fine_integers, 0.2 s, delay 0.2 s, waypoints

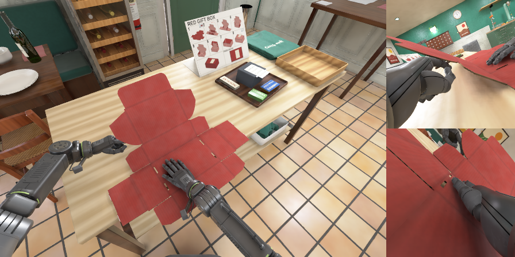R 418 63 738, 30 24 -92, 71 59 38, 26, tips 47 87 63, 23 121 80, 3 130 84, -15 122 82, -33 102 73. L 512 270 812, 8 -64 -77, -55 62 -57, 0, tips 28 -65 80, 25 -92 102, 4 -34 54, -9 -32 50, -18 -32 46. Base. Head 0 50. Camera 127 1 1418, 64 0 -77, 0 -100 0
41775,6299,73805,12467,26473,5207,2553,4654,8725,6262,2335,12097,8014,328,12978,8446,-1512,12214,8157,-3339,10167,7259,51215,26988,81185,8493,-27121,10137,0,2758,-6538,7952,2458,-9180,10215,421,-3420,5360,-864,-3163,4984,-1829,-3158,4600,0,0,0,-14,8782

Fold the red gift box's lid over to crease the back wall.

41571,6196,72958,12535,26796,4687,1060,4697,8712,6228,2126,11765,8476,728,11771,9652,-1309,11398,8865,-3339,10065,7461,50919,21193,82391,6635,-27635,7834,0,2757,-6470,7997,2459,-9186,10214,425,-3410,5411,-869,-3170,4962,-1783,-3128,4626,4,-1,-2,-8,8782
